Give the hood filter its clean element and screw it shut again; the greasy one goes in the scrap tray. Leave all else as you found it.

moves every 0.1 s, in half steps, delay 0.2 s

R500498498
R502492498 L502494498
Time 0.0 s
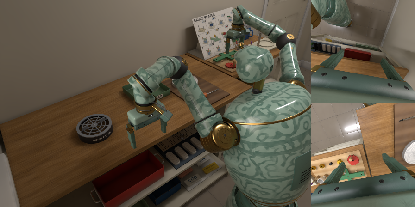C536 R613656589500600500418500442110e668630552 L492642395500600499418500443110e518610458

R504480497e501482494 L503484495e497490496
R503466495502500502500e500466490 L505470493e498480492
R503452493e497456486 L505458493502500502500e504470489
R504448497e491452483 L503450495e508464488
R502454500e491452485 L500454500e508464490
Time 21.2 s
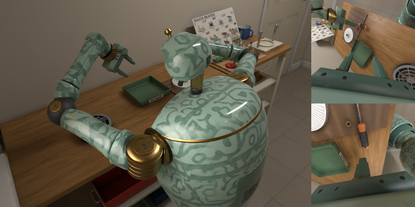C536 R526668514475593475564496423000e610634519 L469626487545578543453562437055e422615402

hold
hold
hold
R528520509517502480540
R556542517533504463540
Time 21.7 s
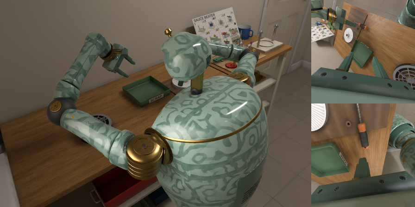C536 R526668515474593475564497423000e610634519 L468626487545578543453562437055e422616402

R563544518539504460540
R554536516534502467520
R531520510520500480500
R511506504
R502500500
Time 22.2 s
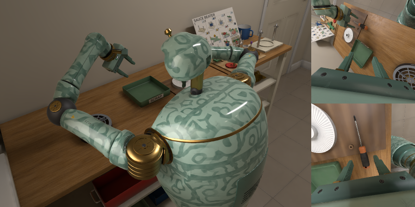C536 R539677518501600501562500421060e610633519 L468626487545578543453562437055e422616402

hold
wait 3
R502528502500500500495
R505558503498500502500
R505568503
R502560502
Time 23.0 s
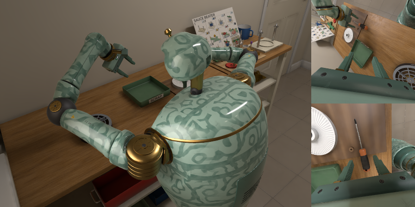C536 R540682519503600502562500421055e611635518 L468626487545578543453562437055e422616402

R502546500
R502532498
R502516500
hold
hold
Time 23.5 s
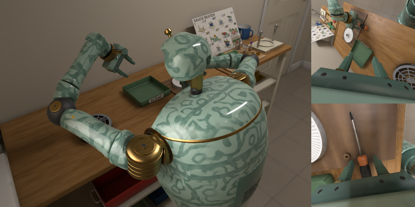C536 R540695519502600501562500421055e612639518 L468626487545578543453562437055e422615402

hold
R500498498500500500460
R500500498500500500460
R500500500500500500463
hold
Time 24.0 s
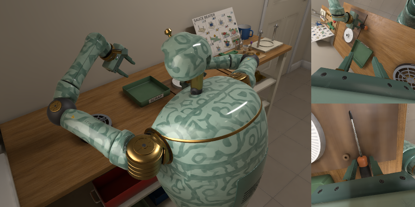C536 R540695519502600501562500421027e612639518 L469626487545578543453562437055e422616402

R500482500
R500450500
R484420493497500505500
R456402484488498513500 L500498498
R424408474478496523500
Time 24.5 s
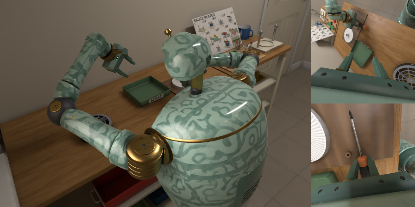C536 R540688519501600501562500421026e612638518 L469626487545578543453562437055e422616402

R397432465470494532500
R380444458465494539500
R373448458463494542500
R375450457465494541500
R373448458466496543500
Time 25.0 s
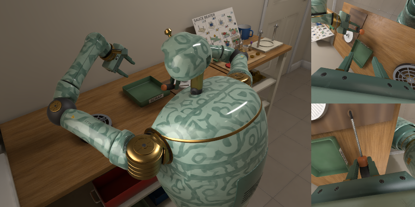C536 R515668511476594476565497424026e600635523 L468626487545578543453562437055e422616402

R382446460469496541500
R395444462472496536500
R415446464479498527500
R445450468491500514500
R471462477
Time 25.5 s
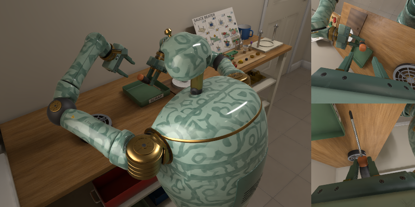C536 R482652500448569449570499428026e577643525 L468626487545578543453562437055e422615402

R489482488
hold
R500500500
hold
hold
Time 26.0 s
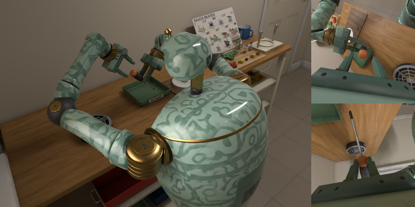C536 R478647497447567449569500428026e573641525 L468626487545578543453562437055e422616402

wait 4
L502498498
hold
hold
hold
L508516511500498500500
L515534524
L520542529502498500500
L522544528
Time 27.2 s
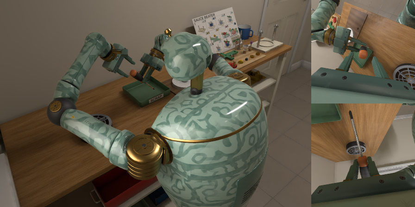C536 R478647497447567449570500428026e573641525 L469627488545578544453562437055e423616403

L525544524
L525542522
L522532518
L515522513500498498500
L507510507
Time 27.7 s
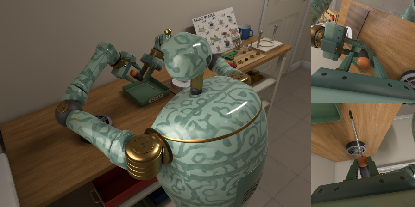C536 R478647497447567449569500428026e573641525 L476640496545578544454563437055e425624409

L502502502500500500500
hold
L502500498
L502500498500500500460
L500498498500500500460
L500498498500500500460
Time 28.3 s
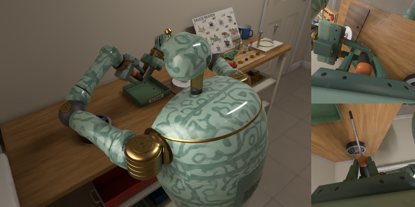C536 R478647497447567449570500428026e573641525 L477643497545578544454563437055e426625410

L502498500500500500471
hold
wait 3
R500500498500500500529
hold
hold
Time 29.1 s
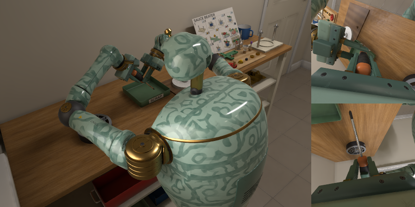C536 R478647497447567449569500428026e573641525 L477643497545578544454562437029e426625410

R502498500
R510488508 L500498498
R525468522
R534454530
R539452533
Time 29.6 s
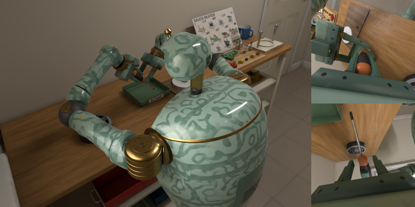C536 R481645499447567449569500428055e575640526 L477643497545578544454562437029e426625410

R530464527 L491498494504510509500
R515482513 L470498483509530523500
R491504496500500500495 L450498471513550536500
R468520484502502498500 L436498464515566548500
R448536474504504497489 L429498461516574552500
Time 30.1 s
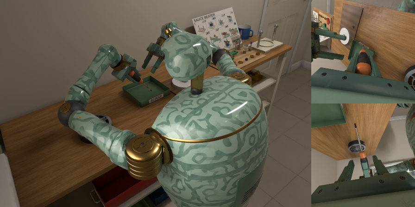C536 R486638504446567449569500428054e578636526 L471642494541582540433557453029e425624409

R432550464504504497500 L425498460514580550500
R421560460503504495492 L426498457509582547500
R417562459505504495500 L427496459506582544500
R414564458505504495500 L424496458504586542500
R414562458506506497500 L424496458502588540500
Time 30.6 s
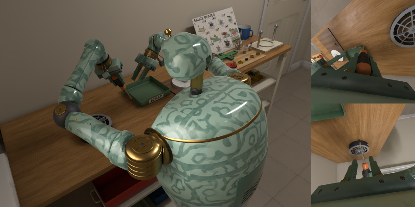C536 R469650497448570452567500426035e566640525 L453642485528592527404524514029e424623406

R416562457506506497500 L427496459499588537500
R416562457506506497500e426516466 L427496459496590533500e496482489
R419560459506506497497e428514463 L427496459491590528500e496466480
R421558460504506497500e428514457 L429496459489588525500e496456478
R435550468504504497500e439514459 L441500467490574520500e496468480
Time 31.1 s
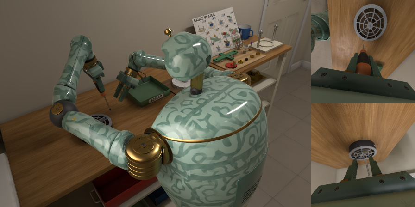C536 R446667485449575457564500423035e545646518 L433642474511599510444498583029e422619404

R455534478504502497500 L463508477494548513500e495484483
R475518487 L484512489497522507500
R491506494 L495506497498508502500
R500500500500502502500
hold
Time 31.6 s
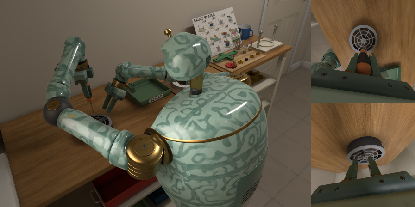C536 R433676479450577459563499422032e531648509 L421643468500600501488500599029e421613399

hold
hold
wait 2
R497504493 L500500498500532500500e500498498
R493510483 L498504498500566500500e499500496
R490514480 L496508499500592500500e498510500
